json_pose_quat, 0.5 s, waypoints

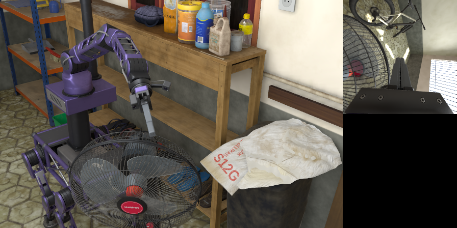R 869 -178 1123, 81 -36 -46, 33 -38 87, 0. Camera 1659 -744 1676, -69 56 -46, 63 78 0
{"arm": {"position": [0.869, -0.178, 1.123], "rotation": [0.401, 0.762, 0.389, 0.328], "gripper": 0.000}}

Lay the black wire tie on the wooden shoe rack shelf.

{"arm": {"position": [0.870, -0.180, 1.130], "rotation": [0.403, 0.759, 0.395, 0.324]}}
